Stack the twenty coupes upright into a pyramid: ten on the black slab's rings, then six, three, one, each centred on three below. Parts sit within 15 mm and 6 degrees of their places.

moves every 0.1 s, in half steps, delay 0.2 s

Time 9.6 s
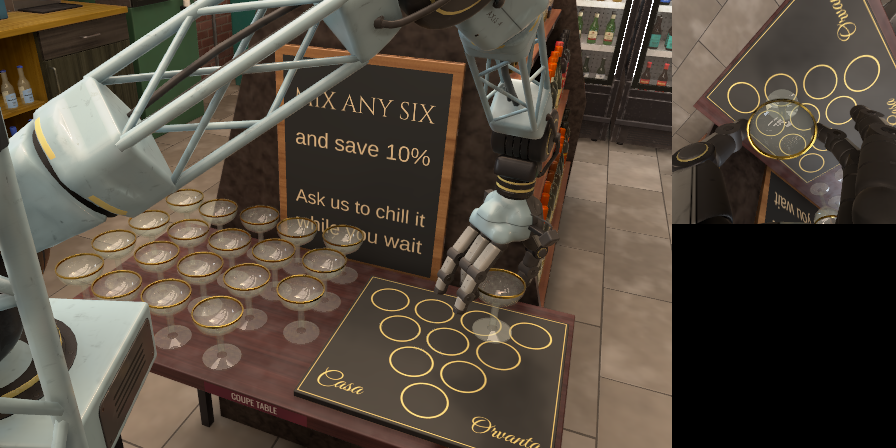C529 R573644461499600500407499462080t500444676i530595676m500548678r470595676e518506385

R571502528
R546504518
R521502511
hold
hold
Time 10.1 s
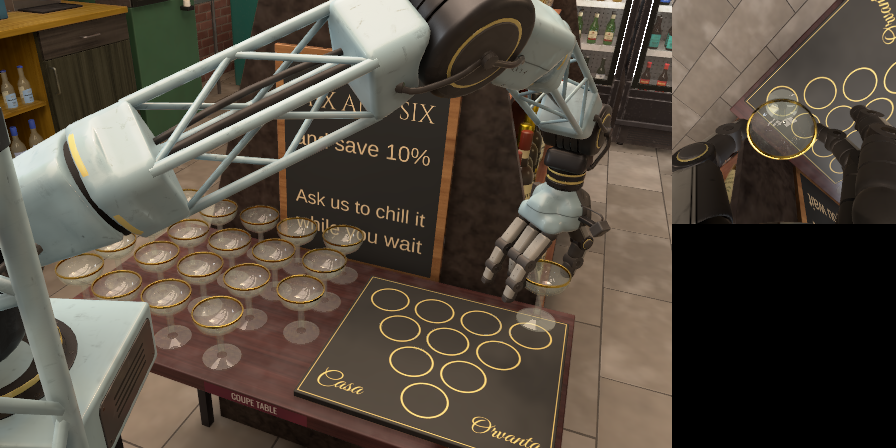C529 R594644468499600500407499463080t500444676i530595676m500548678r470595676e525523392

R499498499
R499500499
R496514498
R493528498
R493538498501500499500
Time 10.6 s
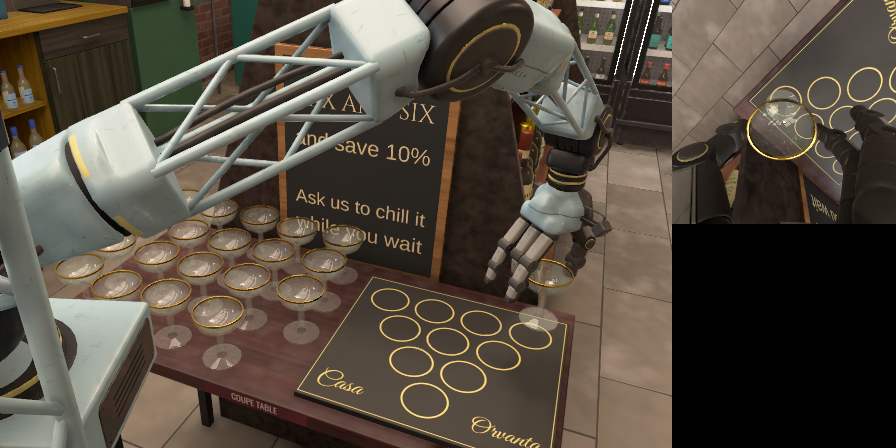C529 R595645469500600500407500464080t500444676i530595676m500548678r470595676e525523393

R496536498
R499524499
R500514500
hold
hold
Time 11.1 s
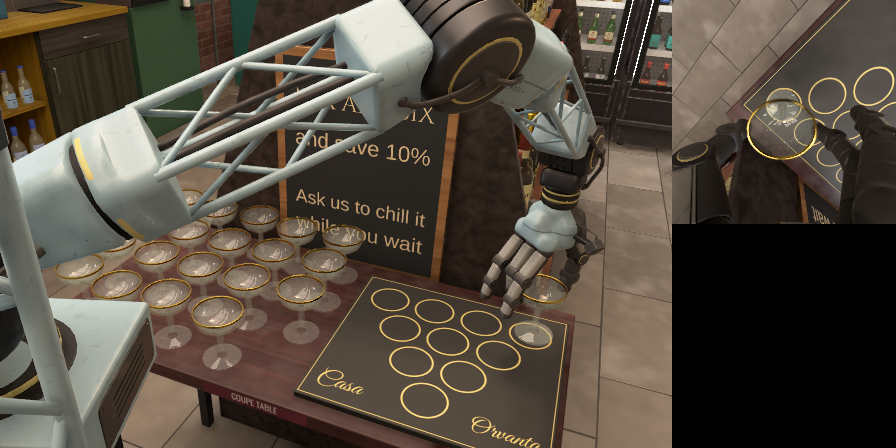C529 R594653468501600501407501464080t500444676i530595676m500548678r470595676e526526393

R500498500
hold
Rt500509499m500488498
Rt500503500m500496500
Rt500499500m500501500
hold
R500500500t500499500
Rt500499500m500501500
Rt500497501m500503500
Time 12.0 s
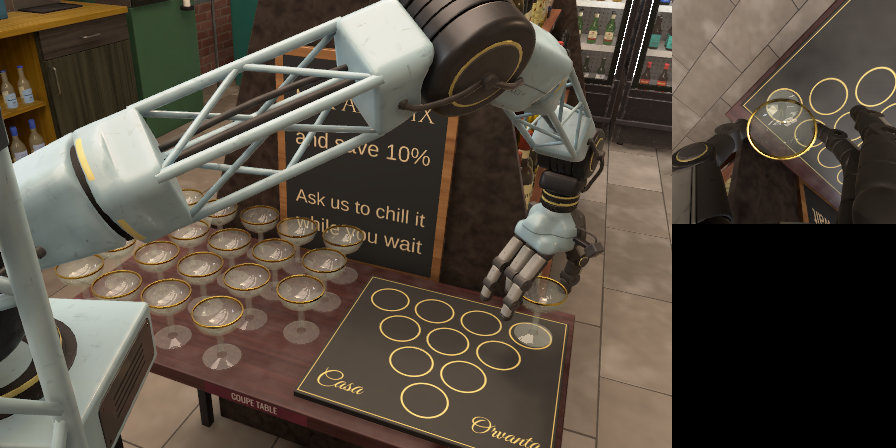C529 R594654468501600501407501464084t500443676i530595676m500549678r470595676e526527393

Rt500490501i500510495m500507500r500510495
Rt500485500i500519489m500509500r500519489
Ri500520488m500511499r500520488
Rt500492499i500518488m500509500r500518488
R500496500i500514490m500503500r500514490
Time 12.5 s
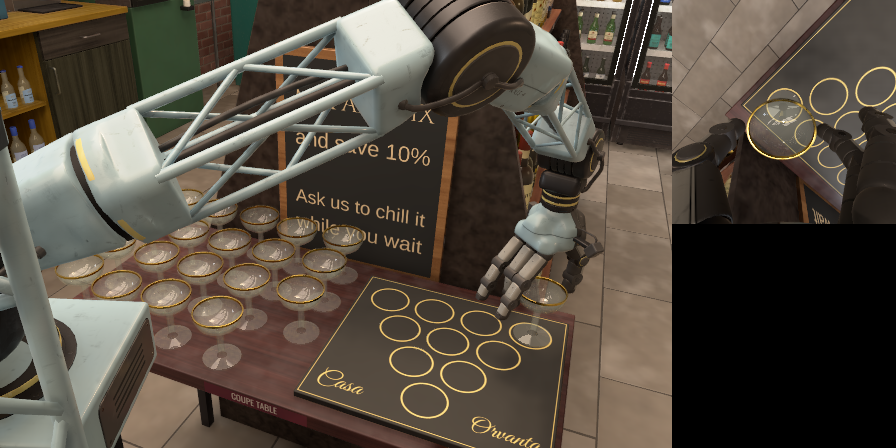C529 R594654468501600501407501464102t500432677i530608669m500557678r470608669e526527393

R500482500t500502499
R497464500t500506499
R489440499t500509500e489464485
R476426497t500507500
R444444494
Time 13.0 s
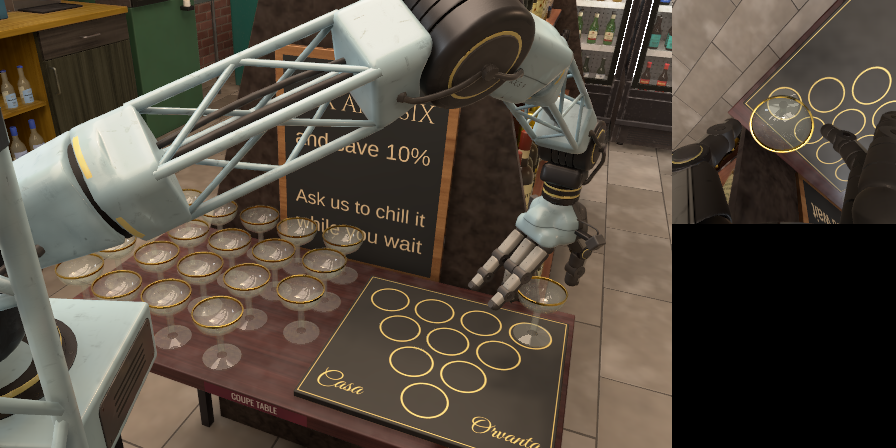C529 R593649469501600501407501464108t500431676i530623659m500562678r470623659e525525393

R410472492t500503500
R390496491499500501500t500501500i500501499m500495500r500501499
R389500490t500499500i500502498m500499500r500502498
R387502491t500499500
R387502491t500501500i500503497r500503497
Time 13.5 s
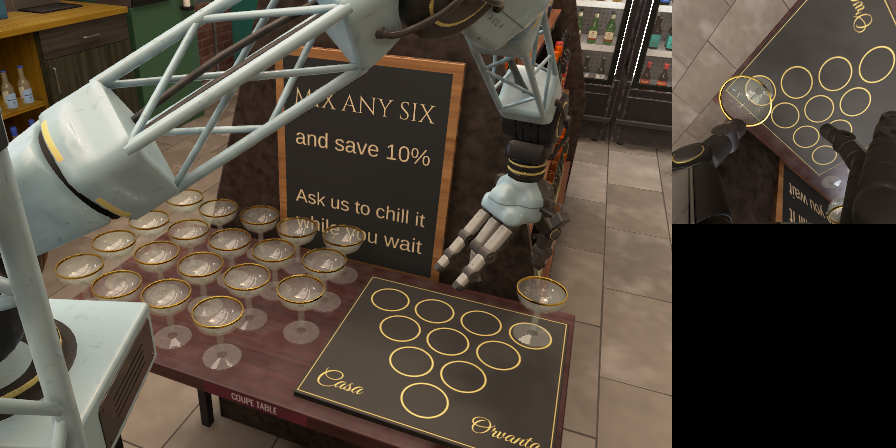C529 R574640467502600501407502464101t500436676i530622659m500560678r470622659e518508388

R386502490
R387504488
R387504488i500504496r500504496
R387504491
R387504491e463464509
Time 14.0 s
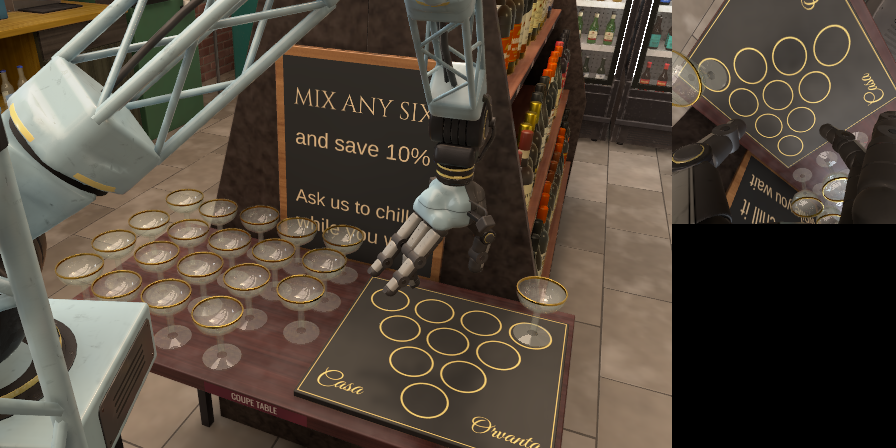C529 R545641464502600501407502464101t500436676i530622660m500560678r470622660e507492389

R387504491
R389504490
R387504491
R387504491
R387504491
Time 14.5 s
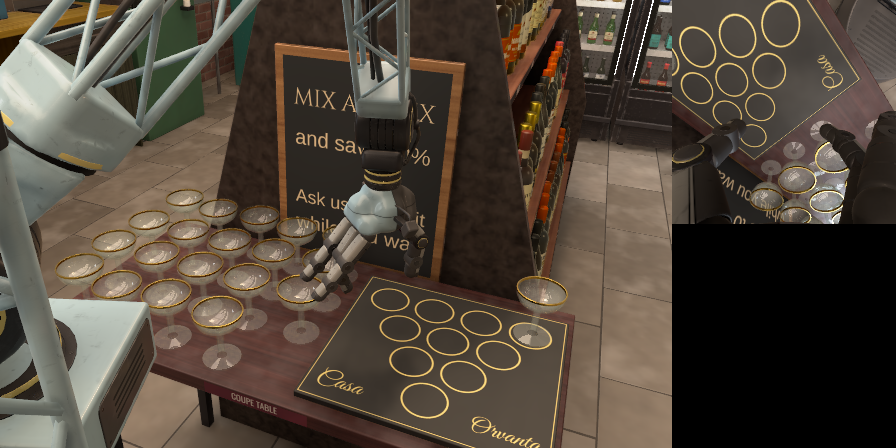C529 R515642462501600501407502464101t500436676i530622659m500560678r470622659e495482392

R386504490
R387504491
R387504491
R389506490497500503500
R389504490
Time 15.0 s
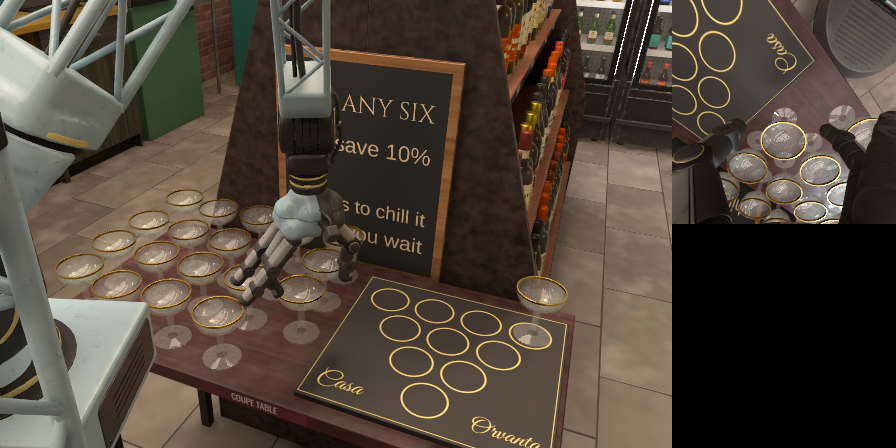C529 R489642459501600501407502464101t500436676i530622659m500560678r470622659e480474400

R387504491
R389504490
R394508490
R421510493
R451510496
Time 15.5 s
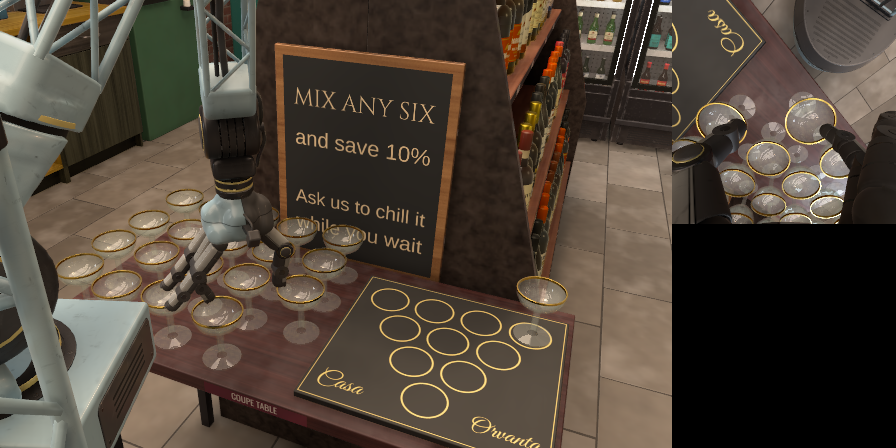C529 R457644456501600499407501464101t500436676i530622659m500560678r470622659e464469409

R476508497
hold
R500500500501500501500
hold
hold
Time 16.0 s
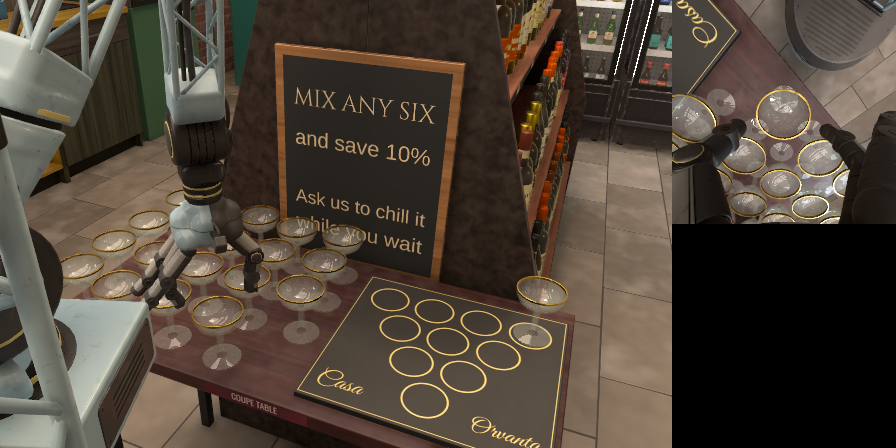C529 R447646455501600499407500464101t500436676i530622659m500560678r470622659e456469415

R501526499t500502500i500503497m500499500r500503497
R503550494i500502498m500497500r500502498
R500556497t500506500i500500499m500492500r500500499
R500544500t500500499i500503497m500500499r500503497
R500524500t500501500i500505496m500502500r500505496
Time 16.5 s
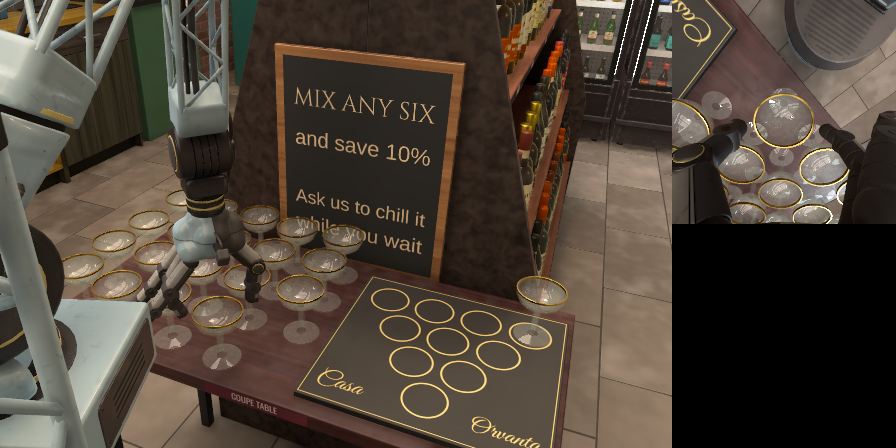C529 R448652455500600500407500464098t500437676i530621660m500559678r470621660e456472420

Ri500505496r500505496
R501500499i500505496r500505496
hold
R500500500t500502500i500501499m500498500r500501499
Rt500506500m500495500
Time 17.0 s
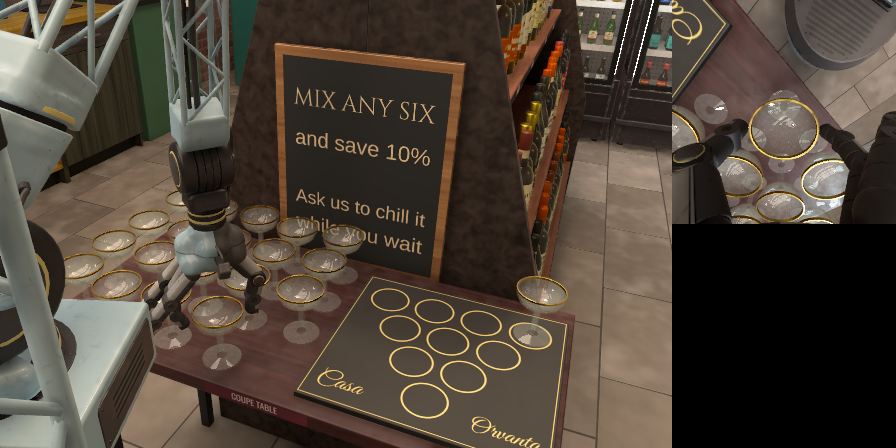C529 R448657455500600500407500464097t500439676i530624658m500559678r470624658e454475426

Rt500509500m500492500
Rt500510500m500490500
Rt500508500m500495500
Rt500499500m500499500
Rt500502500i500498502m500493500r500498502
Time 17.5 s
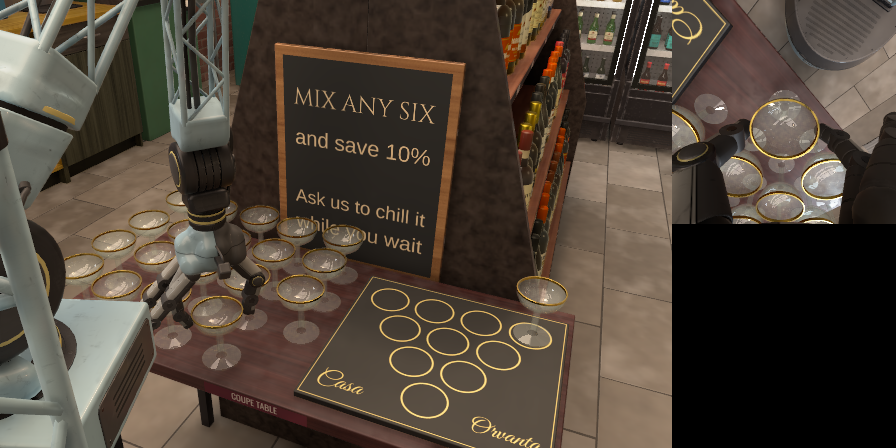C529 R448657455500600500407500464082t500447676i530625657m500552678r470625657e454475426

Rt500507499i500494505m500485498r500494505
Rt500511499i500493506m500480497r500493506
R500498500i500493506m500482498r500493506
R500482500t500513499i500492506m500482498r500492506
R507466496t500512499i500492506r500492506
R532456487500502500500i500492506r500492506e524470440
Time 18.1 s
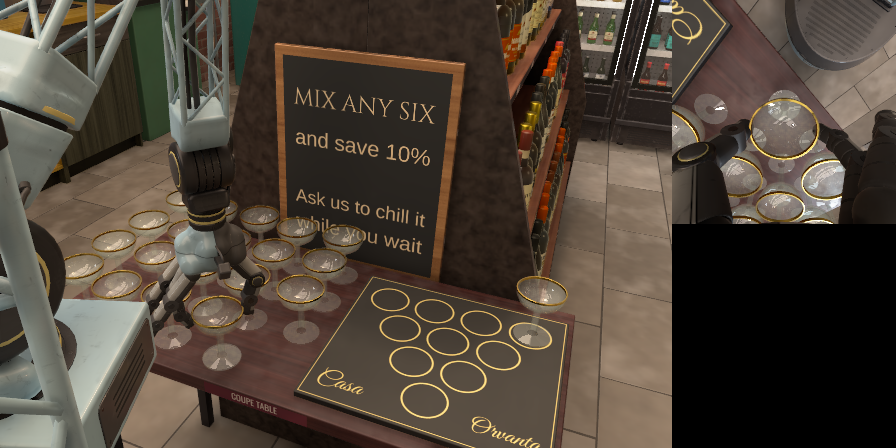C529 R448657455500600500407500464080t500447676i530618662m500550678r470619662e454475426

R559456476500506500500t500511499i500492505m500483498r500492505e526470436
R585468469499510501500i500494504r500494504e537480440
R601484466500514500500i500497502r500497502e551492446
R609494466500516500500i500497502r500497502e561504448
R612494469500516500500i500498501r500498501
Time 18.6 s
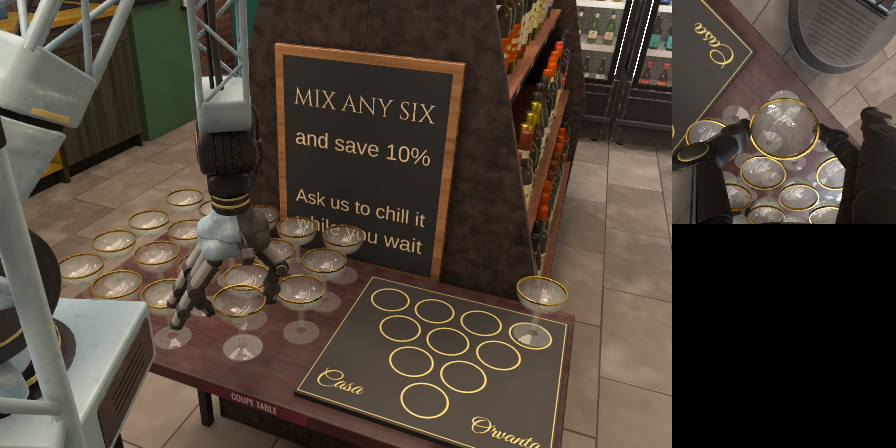C529 R461647450500600499405500469079t500447676i530606671m500550678r470606671e460469413

R612494472500516500500i500499500r500499500
R612496477499518499500
R613496482499518499500i500498501r500498501
R614492489501516499500i500496502r500496502
R614492492501516499500
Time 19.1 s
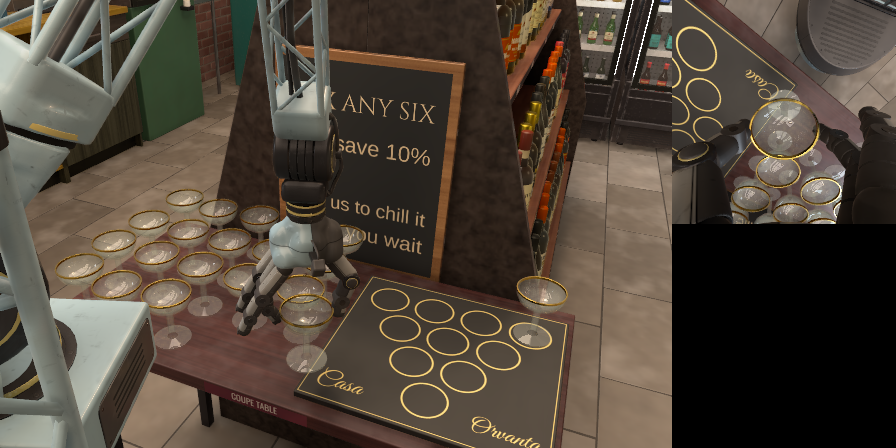C529 R487647443499600499402499482079t500447676i530604672m500550678r470604672e476471399

R614494495499516499500
R613494503499516499500i500497501r500497501
R613494506500516497500
R614494510501518499500i500496501r500496501
R613494514501518499500i500496502r500496502
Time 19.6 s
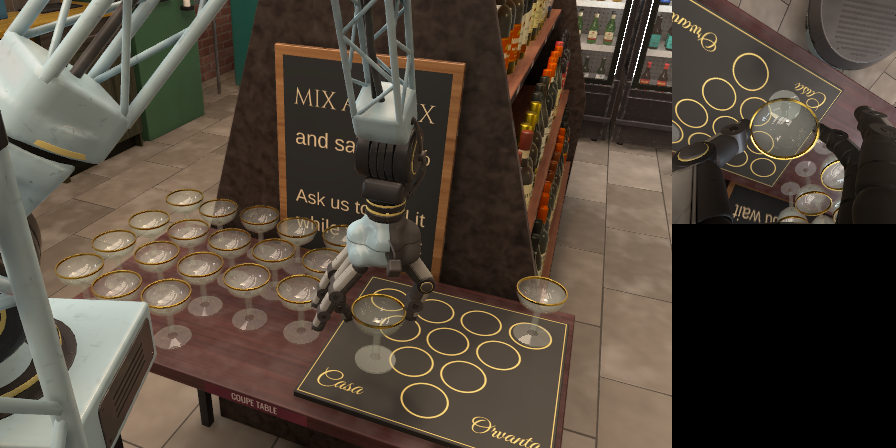C529 R520645442499600499400499498079t500447676i530599675m500550678r470599675e490477389

R612494520501516499500
R611494524500516497500
R609494528500516497500
R609494531500516497500
R606494534500514497500
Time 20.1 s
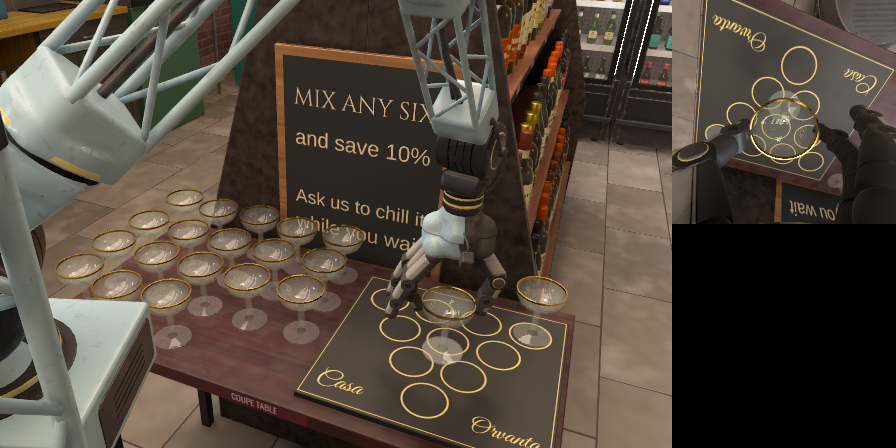C529 R547644446499600500401499512079t500448676i530595677m500550678r470595676e502486387

R597496536501512499500
R572502529501508499500
R549506518
R522504510
hold
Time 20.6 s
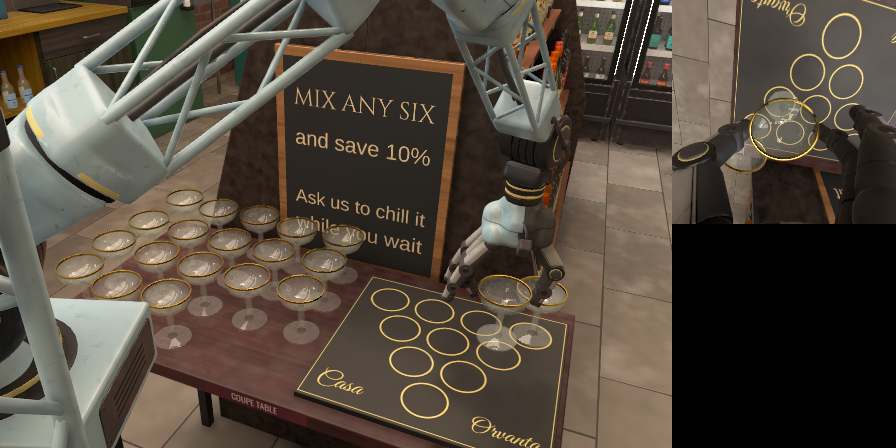C529 R573644455499600500403499524079t500448676i530594677m500550678r470594677e512499390

hold
hold
hold
hold
R500514497503500500500
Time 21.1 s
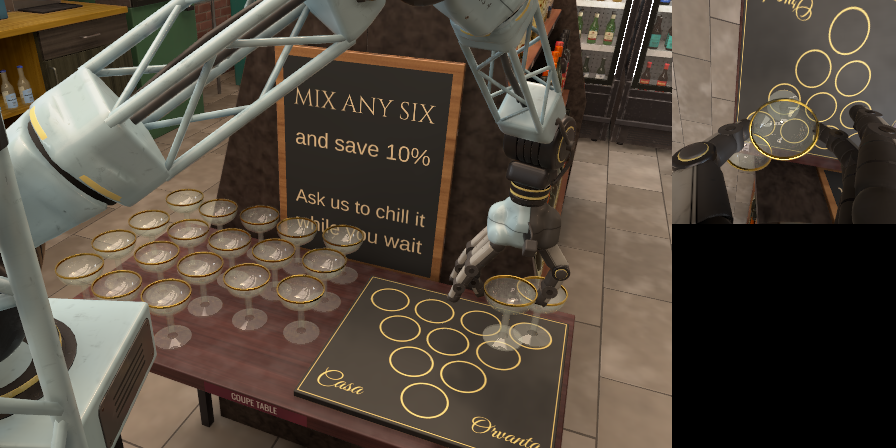C529 R575645455500600500403500523079t500448676i530594677m500550678r470594677e513502391

R500530494504500502500
R502540493
R501536499501500501500
R499526501
R500514500
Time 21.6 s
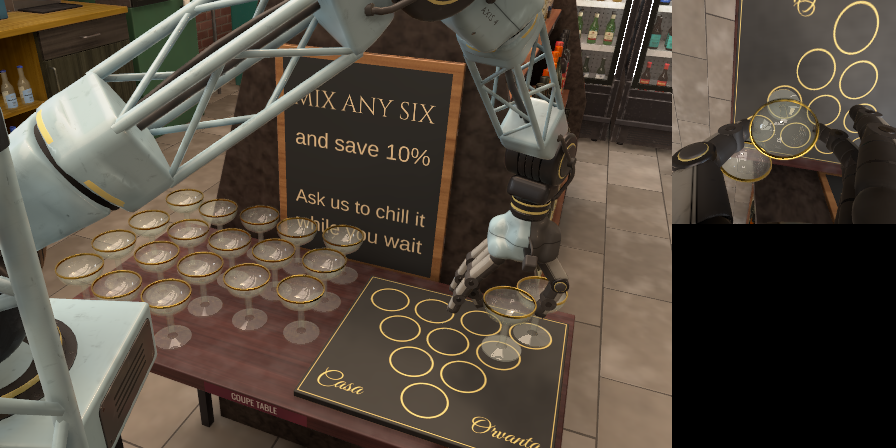C529 R575651455499600502403499523079t500448676i530594677m500550678r470594677e515505391

R500504497
hold
hold
hold
R499500501t500505500m500492500
Rt500501500m500500501
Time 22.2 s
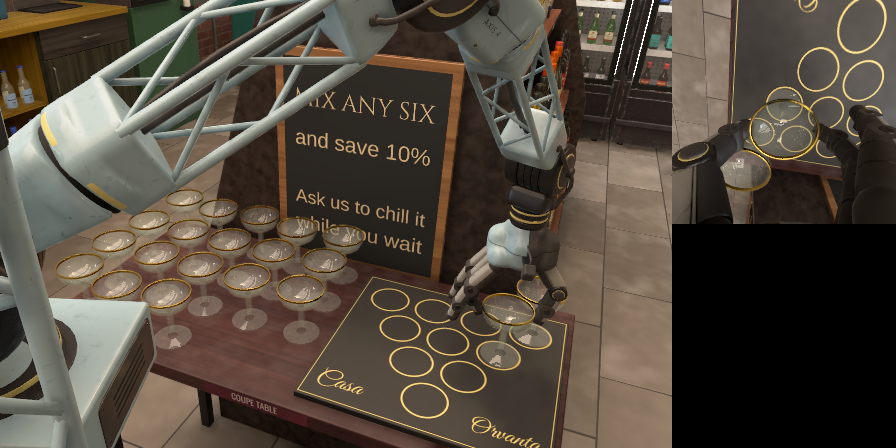C529 R575654455499600502403498523079t500448676i530594677m500550678r470594677e517507391

Rt500499500m500501500
hold
R499502499t500499500m500500499
Rm500501500
Rt500494501i500502499m500505500r500502499
Rt500485501i500516491m500509500r500516491
R500498500t500483500i500517491m500511500r500517491
Ri500516490m500509500r500516490
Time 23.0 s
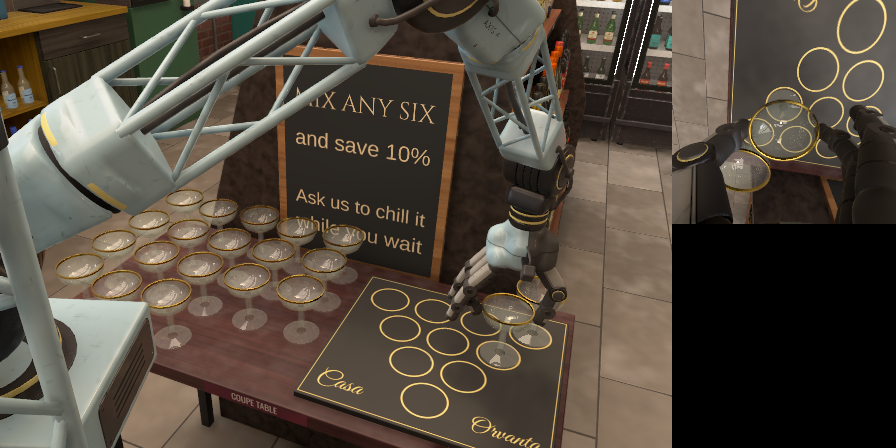C529 R575655455499600502403498523088t500443676i530595676m500554678r470595676e517507391

Ri500516489r500516489
R500500500i500513490r500513490
R500494500t500498500i500510492m500497500r500510492
R500478500t500503500
R499454499t500507500
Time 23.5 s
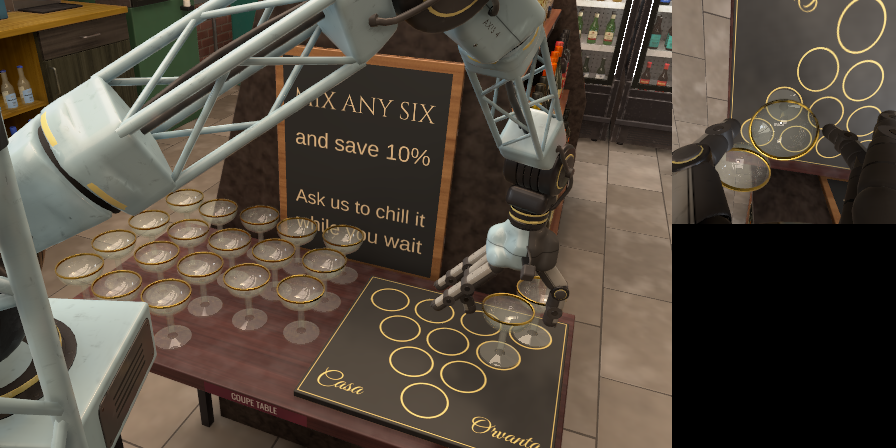C529 R575654455499600502403498523114t500428676i530622660m500564678r470622660e517507391

R497424500t500507500
R484412503500498500500
R456428510500494500500t500503500
R427456515500488500500t500503500
R404482519500480500500t500501500m500496500
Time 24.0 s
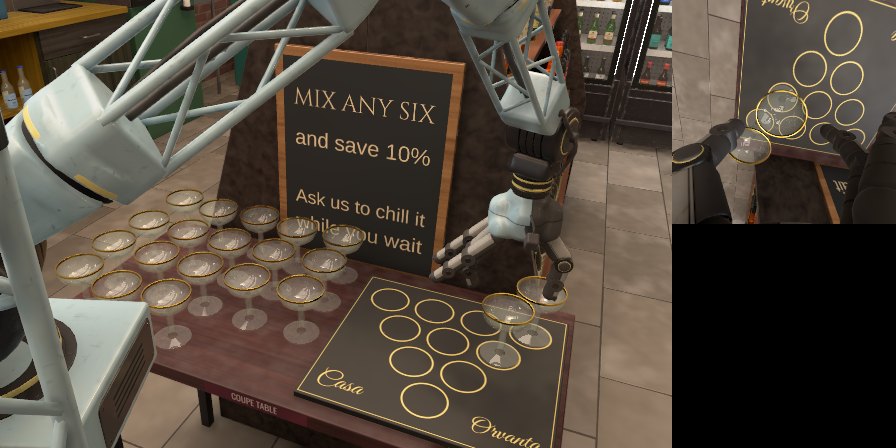C529 R573639455499600502403499522104t500434676i530625657m500561678r470625657e512499388

R393496521500476500500m500499500
R388504523499474501500
R388508523499474501500t500502500m500502500
R388512523499474501500
R390514524500474500500
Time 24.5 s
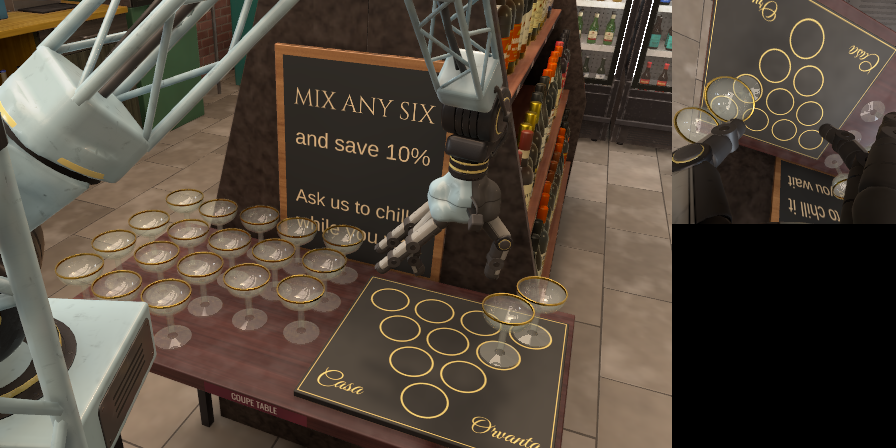C529 R547636460500600502400499503102t500435676i530625657m500560678r470625657e501487389

R390516524499474499500
R390516521497474500500
R390516521499474501500
R390514521500474500500
R390514521500474500500
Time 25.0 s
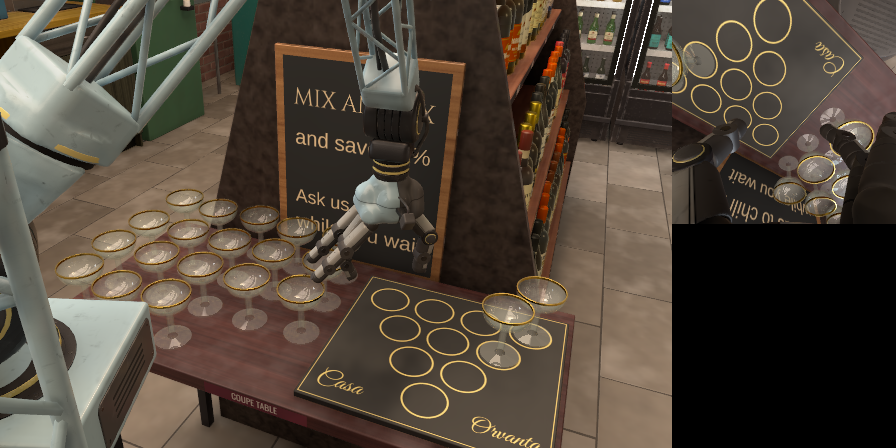C529 R518640466500600501402500480101t500437676i530625657m500561678r470625657e492481397

R390516524499476501500
R394518523499478501500
R406518518500482500500
R429516513500488500500
R459512508
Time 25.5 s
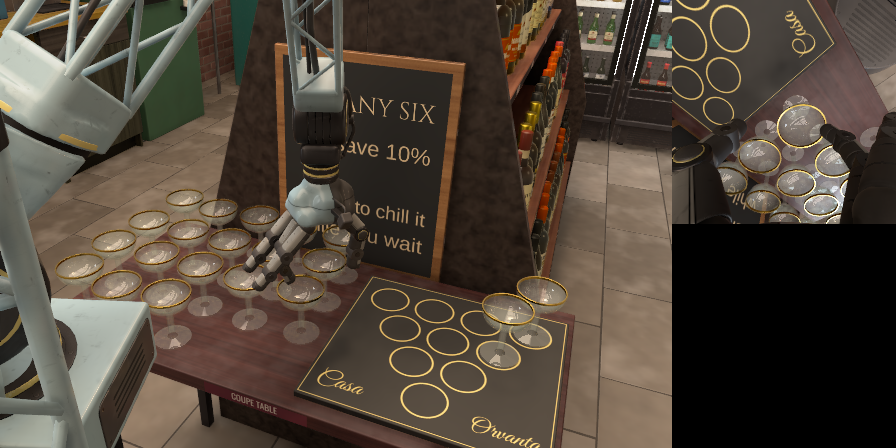C529 R490644471500600500409500459101t500437676i530625657m500561678r470625657e482478406

R484508503
hold
hold
hold
R503524500t500502500m500498500
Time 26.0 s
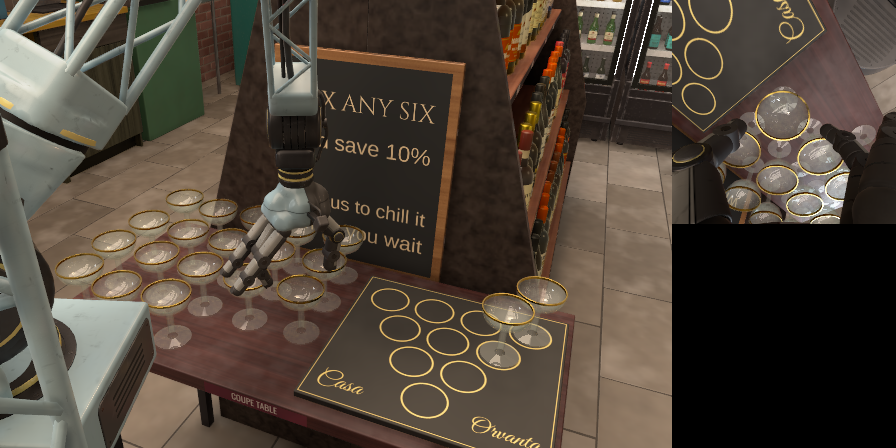C529 R483646473500600500410500456101t500437676i530625657m500561678r470625657e478478412

R504548502t500503500i500499500m500495500r500499500
R504556502t500501500i500500499m500499500r500500499
R503542500t500502500i500500499m500497500r500500499
R499522499t500501500i500502499m500501500r500502499
hold
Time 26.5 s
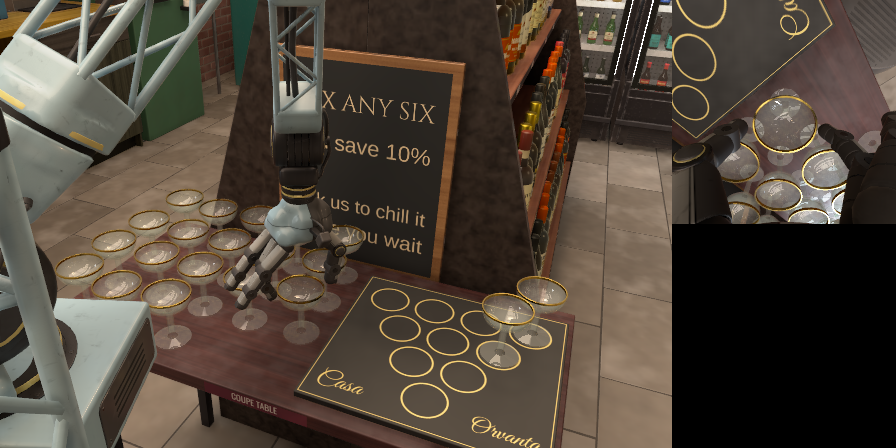C529 R484654473500600500410500456097t500438676i530623658m500558678r470623658e481483416

hold
R499500499
hold
hold
Rt500503500m500497500
Rt500507500m500493500
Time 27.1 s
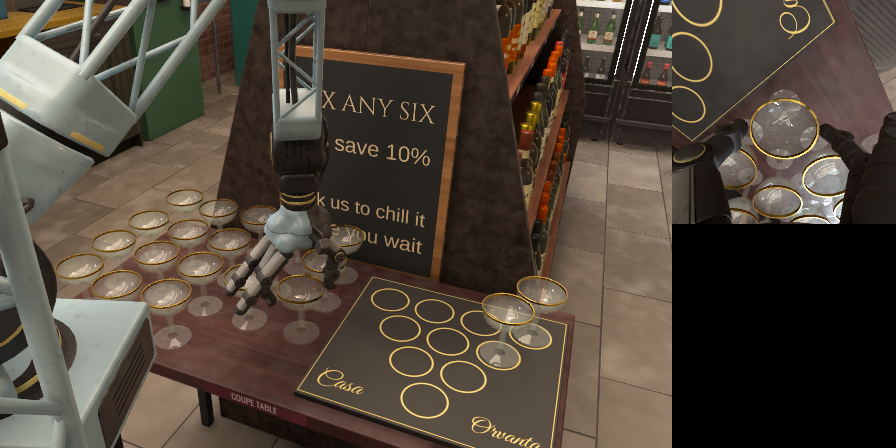C529 R483657473500600500410500456097t500439676i530625657m500559678r470625657e481485419

Rt500510500m500490500
Rt500510500m500495500
Rm500495500
Rt500497500i500499501m500495500r500499501
Rt500501500i500496503m500487499r500496503
Rt500506500i500492507m500480498r500492507
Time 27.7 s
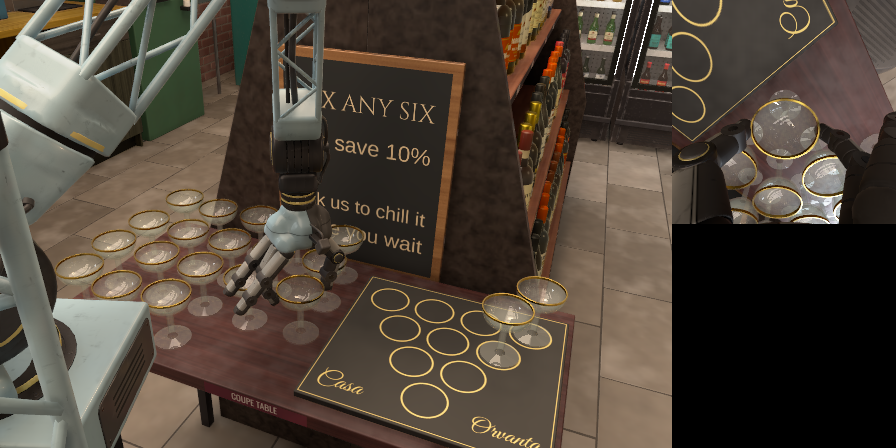C529 R483657473500600500410500456082t500447676i530625657m500552678r470625657e481485419

R500498500t500509500i500493506m500483498r500493506
R500484500t500513499i500492506m500482498r500492506
R507468499i500492506r500492506
R530456494t500512499i500492506m500483498r500492506
R556454490t500510499i500492505r500492505
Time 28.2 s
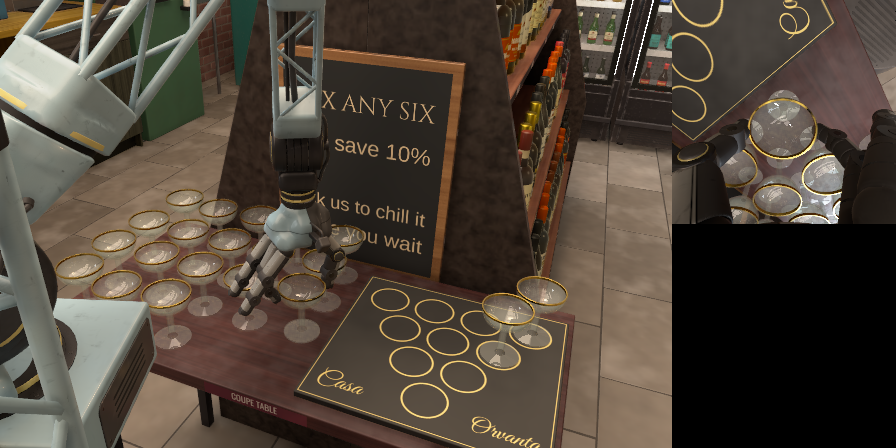C529 R483655473500600500410500456080t500445676i530615665m500548678r470615665e481484418

R581466486r500493504
R600482485r500496502
R610492487i500494503r500494503
R611494492i500493504r500494503
R609494496i500493504r500494503
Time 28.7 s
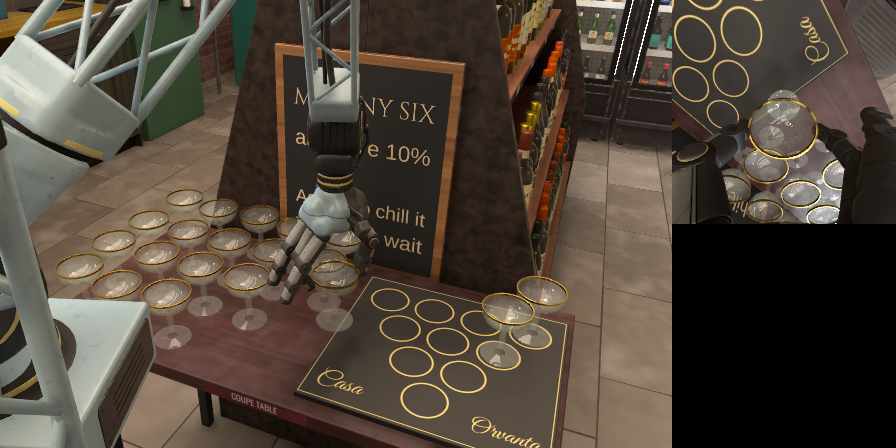C529 R502647470500600500410500456080t500446676i530605671m500549678r470605671e487482406

R609492499i500495502r500495503
R609494504m500483498r500495502
R609492507
R607492511i500498501
R607492514
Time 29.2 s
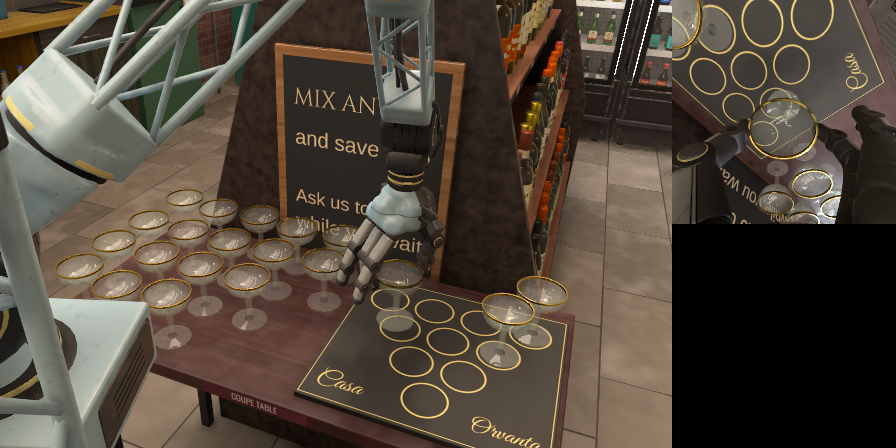C529 R530646470499600500410500456080t500446676i530597675m500549678r470596676e501490398

R607494520
R606494523
R602494527
R594496526
R571500522
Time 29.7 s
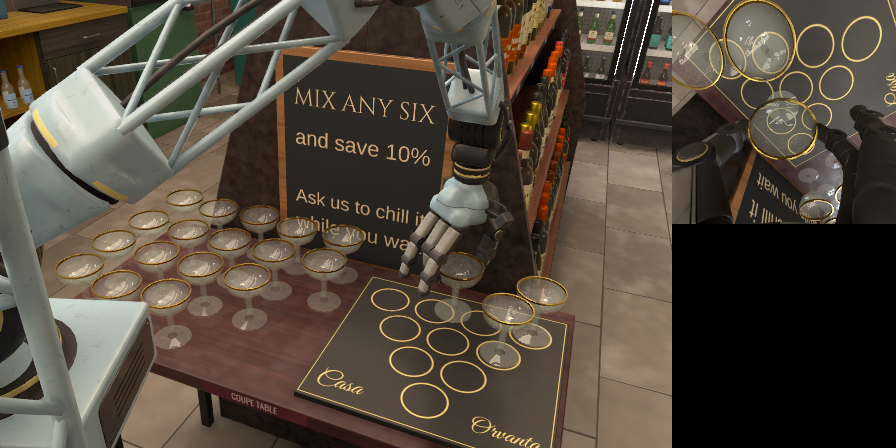C529 R559644475499600500410499456079t500446676i530595676m500548678r470595676e512502396

R546504515
R519502507
R506500503
hold
hold
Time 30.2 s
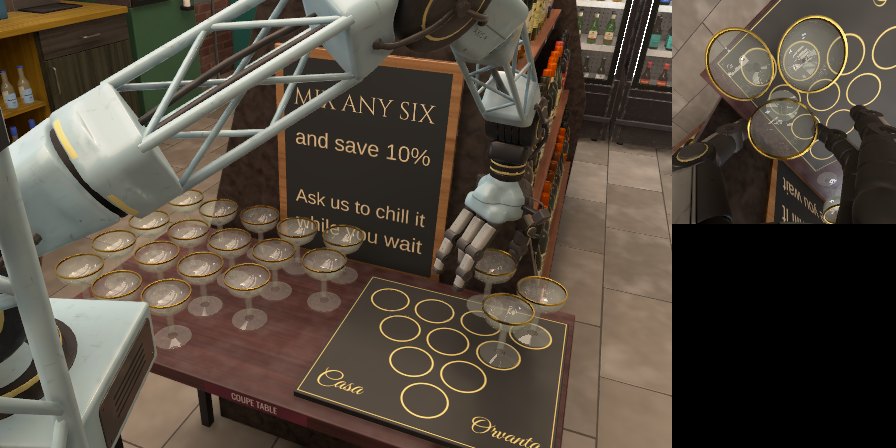C529 R572645479500600500410500456079t500446676i530595676m500548678r470595676e517513398

hold
R499514499497500500500
R499530499496500501500
R499538499
R499534499
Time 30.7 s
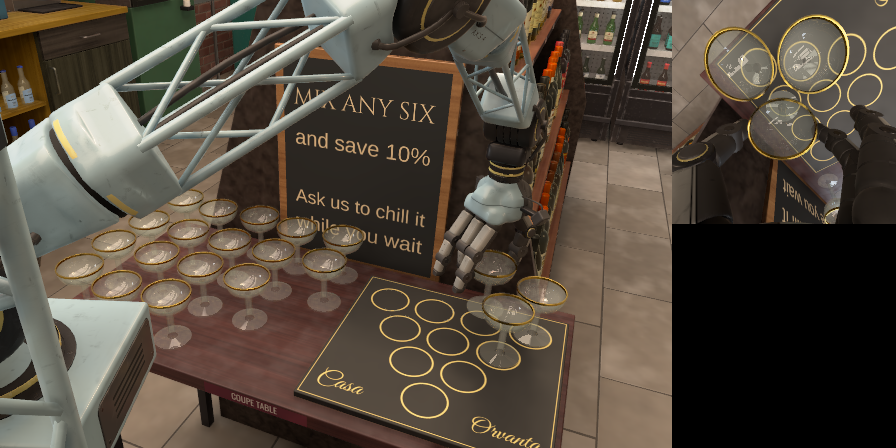C529 R572647479500600499410500456079t500446676i530595676m500548678r470595676e517513399

R499522499499500499500
R500514500
R500506500
hold
hold
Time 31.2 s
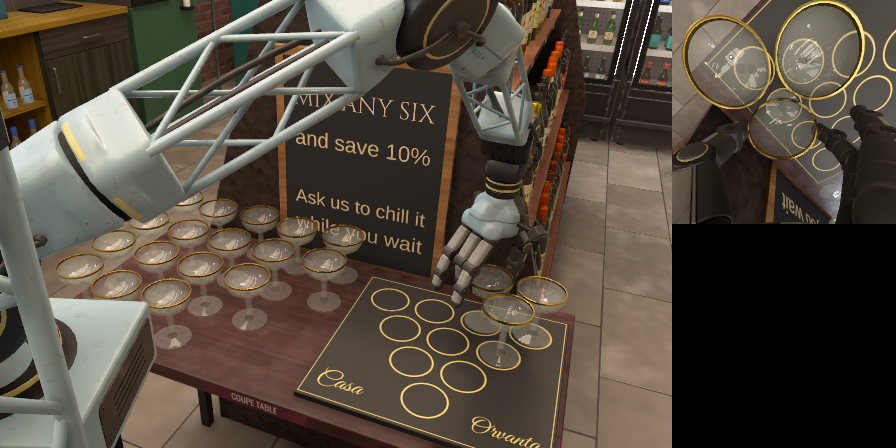C529 R572654478500600498410499456079t500446676i530595676m500548678r470595676e519518402

hold
Rt500505500m500492499
Rt500500501m500499500
Rt500499500m500501500
hold
Rt500499500m500501500
Rm500501500
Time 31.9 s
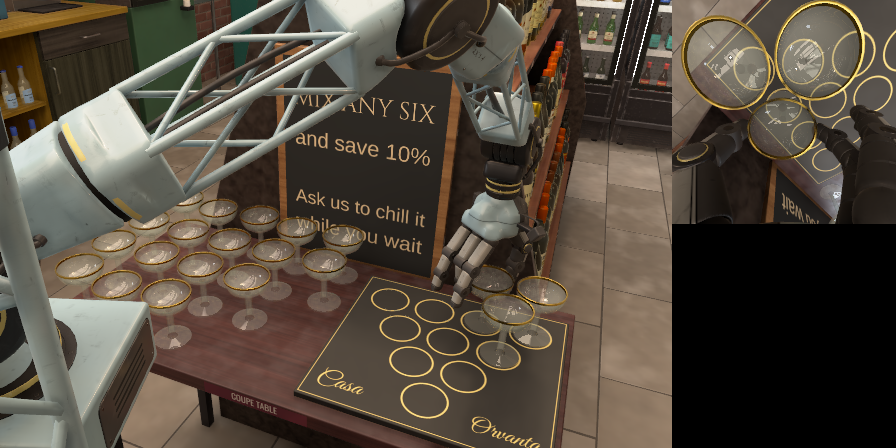C529 R572654478500600498410499456082t500444676i530595676m500549678r470595676e519518402

Rt500494501i500502499m500505500r500502499
Rt500486501i500515492m500509500r500515492
Rt500484500i500519489m500511500r500517491
Rt500489499i500519488m500510499r500516490
R500498500i500518487m500503500r500518487
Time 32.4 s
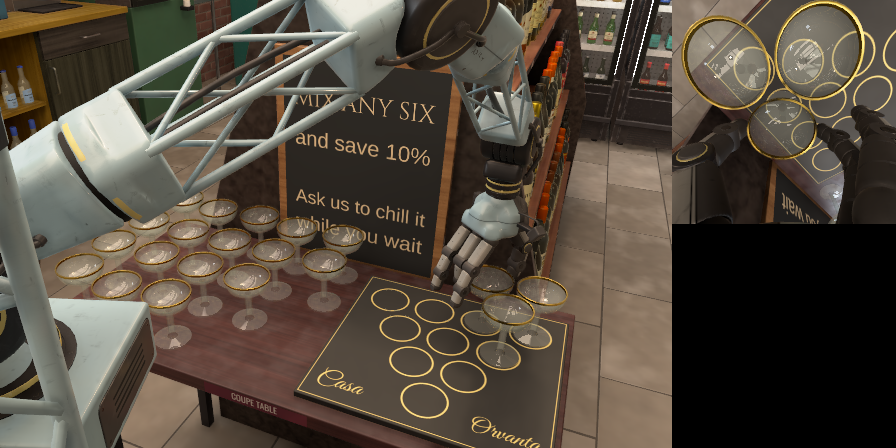C529 R572654478500600498410499456093t500438677i530599675m500554679r470599674e519518402

R500484500t500502499
R497462500t500506499m500499500
R492434500t500502500m500499500
R479420500t500503500i500499501m500493500r500499500
R446436503t500501500i500501499m500500499r500500499
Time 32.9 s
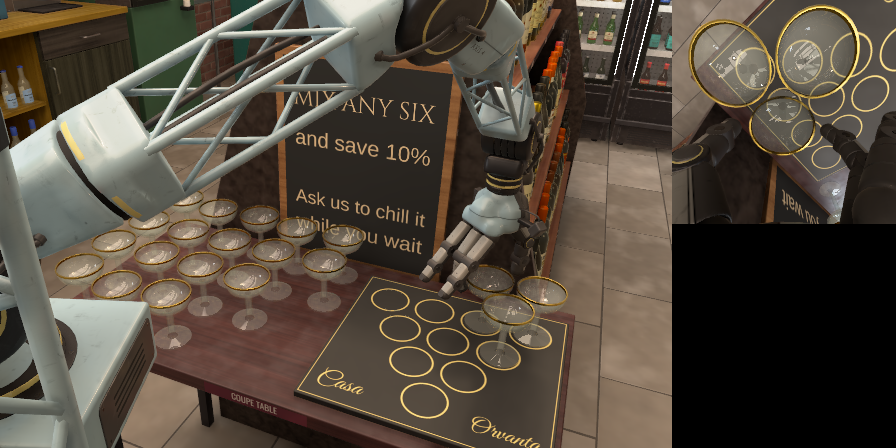C529 R572650478500600498410499456108t500430676i530624658m500561678r470624658e518516401

R413468505500502500500t500505500i500501499m500501500r500501499e468444491
R391492507501504501500t500505500e465448500
R385498507501504501500m500502500e459450508
R383500508499504501500e457454515
R382502509499504501500
